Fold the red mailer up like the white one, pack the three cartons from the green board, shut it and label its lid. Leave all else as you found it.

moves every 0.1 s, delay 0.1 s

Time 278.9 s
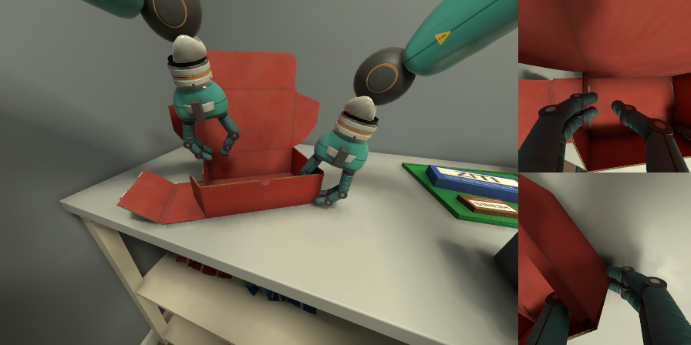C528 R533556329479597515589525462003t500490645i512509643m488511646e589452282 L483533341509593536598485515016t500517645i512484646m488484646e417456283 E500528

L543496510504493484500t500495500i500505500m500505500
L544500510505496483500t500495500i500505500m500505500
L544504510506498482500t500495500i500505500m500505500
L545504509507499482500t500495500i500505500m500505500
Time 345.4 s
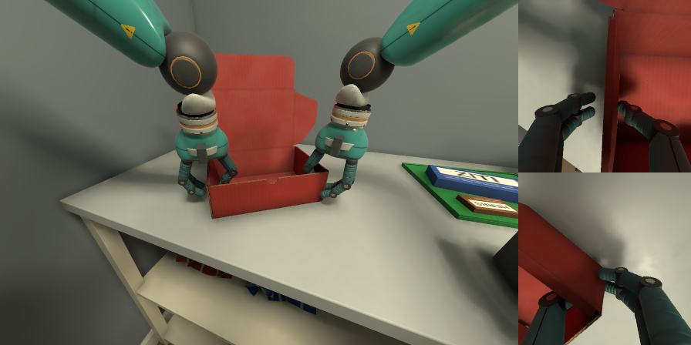C528 R538554331493600505584509446004t500480647i512500637m488503644e585452284 L475551331492596527597501523029t500526646i512479646m488479646e428451285 E500528

Lt500496499
Lt500496499
Lt500496499
L500500501t500503499i500493500m500493500
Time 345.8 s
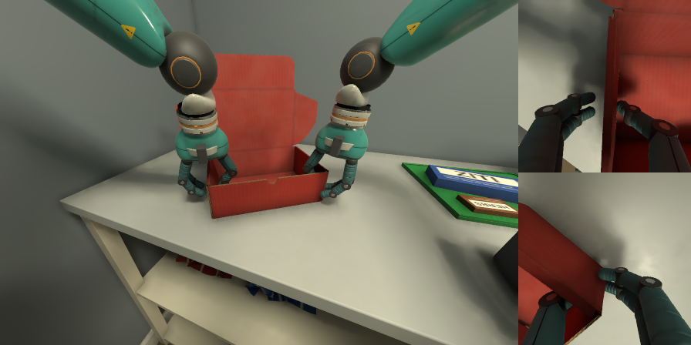C528 R538554331493600505584509446004t500480647i512500637m488503644e585452284 L475551331492596527597501523028t500524646i512479646m488479646e428451285 E500528

L501499501500500498500t500506499i500492500m500492500e500497499
L502498500501500496500t500507499
L502498500501500496500t500505500
L501500500500499496500
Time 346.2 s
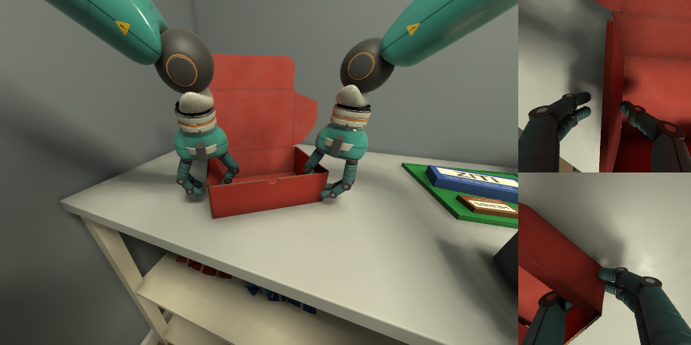C528 R538554331493600505584509446004t500481647i512500637m488503644e585453284 L476551331496596528597497523043t500532645i512472646m488472646e426450284 E500528

L501499501500499495500
L502499501501500495500
hold
Lt500499500
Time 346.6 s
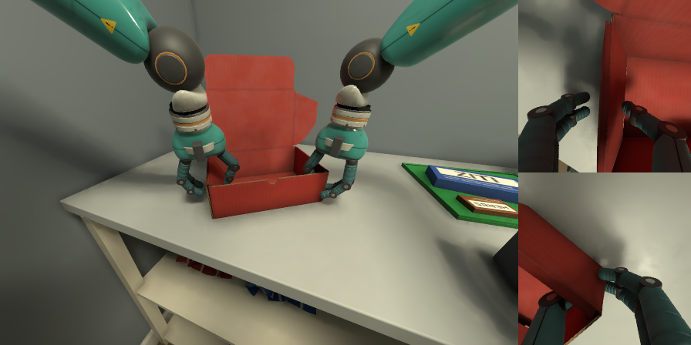C528 R538554331493600505584509446004t500481647i512500637m488503644e585453284 L476550332502596529597491524044t500533645i512471646m488471646e424450284 E500528

hold
Lt500498500
hold
Lt500498500
Lt500497500
L499501500
hold
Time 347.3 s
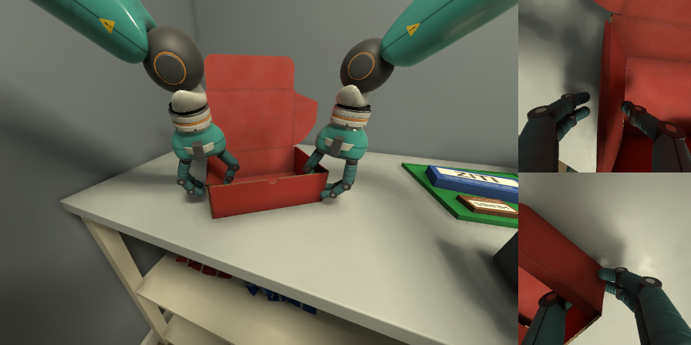C528 R538554331493600505584509446004t500481647i512500637m488503644e585453284 L476550332502596529597491524043t500532646i512471646m488471646e423450284 E500528

hold
hold
Lt500499500i500504500m500504500
L501500501
Lt500499500m500504500
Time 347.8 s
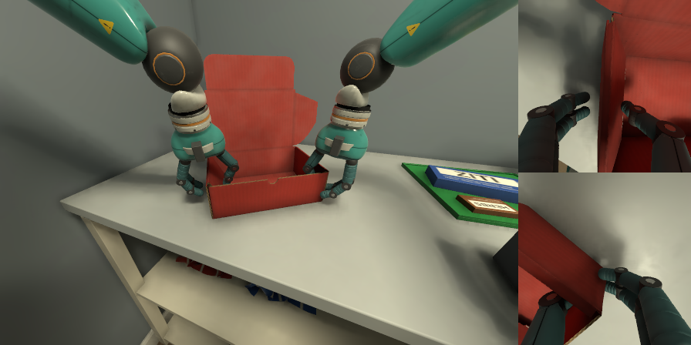C528 R538554331493600505584509446004t500481647i512500637m488503644e585453284 L476550332502596529597491524042t500532646i512473646m488473646e423450284 E500528

Lt500499500i500504501m500504501
Li500504501m500504501
Li500504500m500505500
Li500506500m500506500
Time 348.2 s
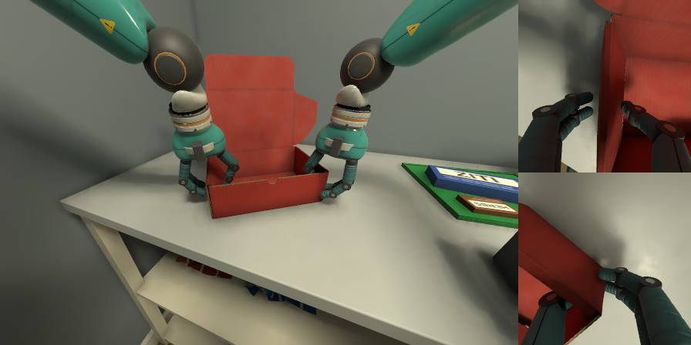C528 R538554331493600505584509446004t500481647i512500637m488503644e585453284 L476550332502596529597491524038t500532646i512477647m488477647e424450284 E500528

Li500506500m500506500
Li500505500m500506500
Li500506500m500506500
Li500506500m500506500
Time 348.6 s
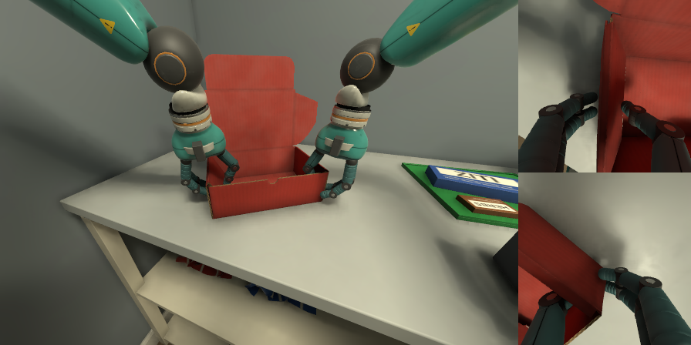C528 R538554331493600505584509446004t500481647i512500637m488503644e585453284 L476550332502596529597491524032t500532646i512483647m488483647e424450284 E500528

Lm500501500
Li500501500m500502499
Lt500485496i500510496m500512495
Lt500472490i500519491m500521490
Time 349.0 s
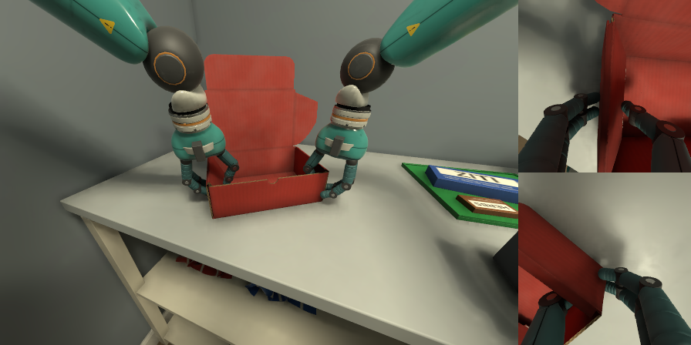C528 R538554331493600505584509446004t500481647i512500637m488503644e585453284 L476550332502596529597491524029t500532646i512486647m488486647e424450284 E500528

Lt500465484i500526486m500527486
Rm500501500 Lt500475489
Rm500502501 Lt500478490i500521490m500523489
L504500500
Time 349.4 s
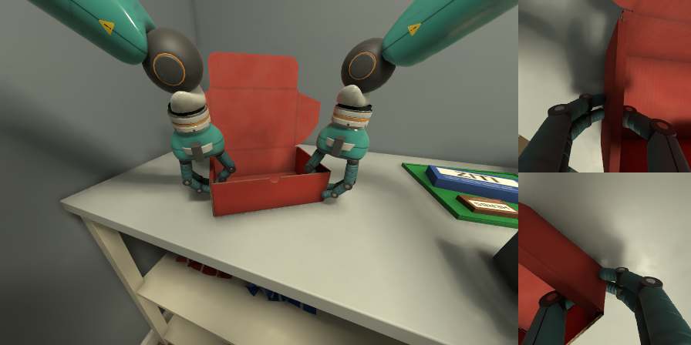C528 R538554331493600505584509446004t500481647i512501637m488504644e585453283 L475550332501596529597492524003t500516642i512496643m488495643e423450284 E500528

Ri500491495 L504500500500500499500
Rt500508498 L504500500500500498500t500478489
L503499500499500496500
L502499500499501495500
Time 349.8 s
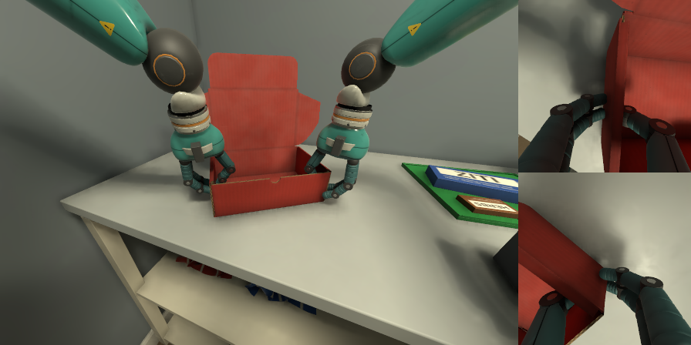C528 R538554331493600505584509446004t500482647i512501637m488505645e585453283 L475551332502596528597491524003t500516643i512497644m488496644e422451284 E500528

L502500500499501495500
L501500499500500495500
L501500500500500495500
L501500500499500494500
